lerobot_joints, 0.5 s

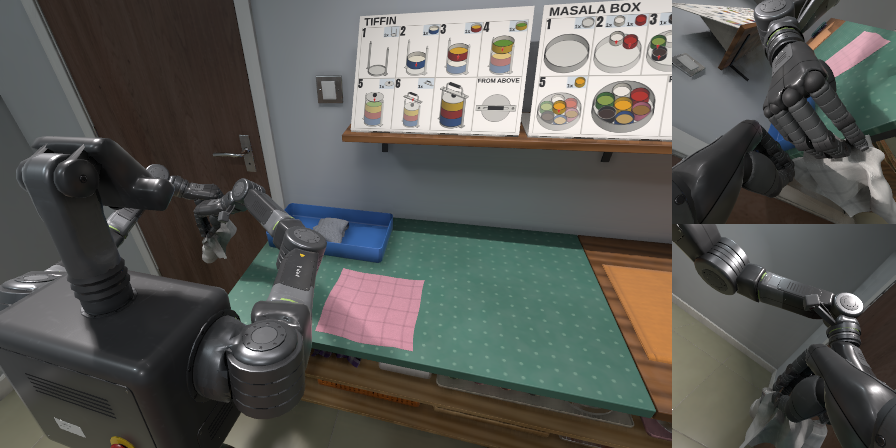R joints 85 -12 -72 45 111 -52 -53, 523 269 914, -3 39 -92, -6 92 39, 0, tips 16 33 124, 22 46 124, 4 45 125, -12 47 122, -28 49 110. L joints 65 41 -29 67 94 -78 -60, 623 275 914, 22 -23 -95, -35 89 -30, 0, tips 15 -36 123, 20 -45 124, 4 -44 124, -13 -47 122, -28 -49 109. Torso joints 216. Base. Camera -196 -424 1509, 78 29 -55, 30 -95 -7
{"right_j1.pos": 84.7, "right_j2.pos": -11.8, "right_j3.pos": -71.7, "right_j4.pos": 45.5, "right_j5.pos": 111.0, "right_j6.pos": -52.3, "right_j7.pos": -53.2, "right_grip.pos": 0, "right_thumb_x.pos": 16.4, "right_thumb_y.pos": 32.8, "right_thumb_z.pos": 123.8, "right_index_x.pos": 21.9, "right_index_y.pos": 45.9, "right_index_z.pos": 124.1, "right_middle_x.pos": 4.3, "right_middle_y.pos": 45.5, "right_middle_z.pos": 124.8, "right_ring_x.pos": -12.4, "right_ring_y.pos": 47.2, "right_ring_z.pos": 121.9, "right_little_x.pos": -27.9, "right_little_y.pos": 48.7, "right_little_z.pos": 109.6, "left_j1.pos": 64.8, "left_j2.pos": 40.6, "left_j3.pos": -29.2, "left_j4.pos": 67.3, "left_j5.pos": 94.0, "left_j6.pos": -78.1, "left_j7.pos": -59.9, "left_grip.pos": 0, "left_thumb_x.pos": 15.4, "left_thumb_y.pos": -35.8, "left_thumb_z.pos": 123.1, "left_index_x.pos": 19.8, "left_index_y.pos": -44.7, "left_index_z.pos": 123.6, "left_middle_x.pos": 4.3, "left_middle_y.pos": -44.5, "left_middle_z.pos": 124.2, "left_ring_x.pos": -12.7, "left_ring_y.pos": -46.9, "left_ring_z.pos": 121.8, "left_little_x.pos": -27.8, "left_little_y.pos": -49.2, "left_little_z.pos": 109.5, "t1.pos": 216.2, "forward.pos": 0.0, "left.pos": 0.0, "turn_left.pos": 0.0}

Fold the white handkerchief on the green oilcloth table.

{"right_j1.pos": 84.7, "right_j2.pos": -12.7, "right_j3.pos": -71.3, "right_j4.pos": 43.5, "right_j5.pos": 111.3, "right_j6.pos": -52.8, "right_j7.pos": -54.3, "right_grip.pos": 0, "right_thumb_x.pos": 16.3, "right_thumb_y.pos": 48.2, "right_thumb_z.pos": 118.8, "right_index_x.pos": 19.9, "right_index_y.pos": 37.2, "right_index_z.pos": 120.1, "right_middle_x.pos": 4.8, "right_middle_y.pos": 41.3, "right_middle_z.pos": 122.5, "right_ring_x.pos": -12.4, "right_ring_y.pos": 47.2, "right_ring_z.pos": 121.9, "right_little_x.pos": -27.8, "right_little_y.pos": 49.5, "right_little_z.pos": 109.5, "left_j1.pos": 65.2, "left_j2.pos": 40.1, "left_j3.pos": -29.4, "left_j4.pos": 65.8, "left_j5.pos": 94.0, "left_j6.pos": -78.2, "left_j7.pos": -60.7, "left_grip.pos": 0, "left_thumb_x.pos": 17.1, "left_thumb_y.pos": -48.1, "left_thumb_z.pos": 118.7, "left_index_x.pos": 19.8, "left_index_y.pos": -36.8, "left_index_z.pos": 120.4, "left_middle_x.pos": 4.2, "left_middle_y.pos": -41.8, "left_middle_z.pos": 122.2, "left_ring_x.pos": -12.7, "left_ring_y.pos": -46.8, "left_ring_z.pos": 121.8, "left_little_x.pos": -27.7, "left_little_y.pos": -49.9, "left_little_z.pos": 109.4, "t1.pos": 216.1, "forward.pos": 21.4, "left.pos": 10.3, "turn_left.pos": -1.9}
